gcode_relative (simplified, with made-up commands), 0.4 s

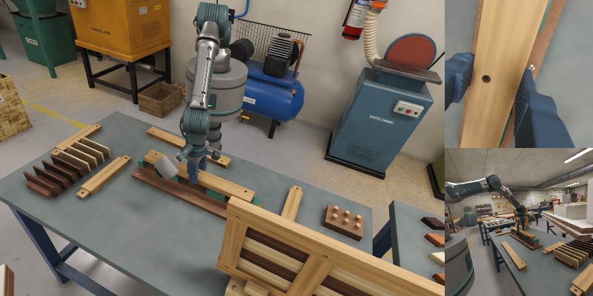R 689 224 857, 0 0 -100, 100 -4 0, 49. Base. Camera 1276 507 1535, -74 -24 -63, -39 92 10

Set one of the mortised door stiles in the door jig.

G91 G1 X-0.2 Y0.3 Z-3.5 A0.0 B0.0 C0.0 S36.0
